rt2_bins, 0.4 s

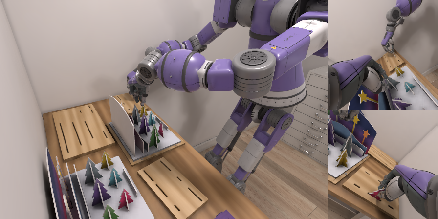R 458 -366 867, 9 1 -100, 98 16 9, 1, tips 15 37 124, 24 53 126, 7 53 126, -10 40 66. L 503 -107 953, 2 -9 -100, -16 98 -9, 13, tips 15 -33 124, 23 -60 125, 6 -61 126, -10 -40 66. Base. Camera 697 573 1337, -35 -78 -52, -92 39 3

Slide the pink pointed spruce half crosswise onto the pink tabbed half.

0 127 142 157 128 128 150 255 130 137 124 127 126 126 127 124 125 128 128 126 100 193 151 128 128 128 220 128 128 128 128 128 128 128 128 128 128 128 128 128 128 128
